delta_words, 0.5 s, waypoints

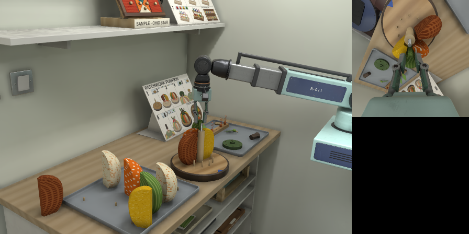R 112 455 1343, 0 100 0, -99 0 -11, 24. Base. Camera 661, 1 32 95, 100 -2 0

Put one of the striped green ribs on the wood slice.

R right 1 down 8 near 4 tipright 1 close 24 B500500500
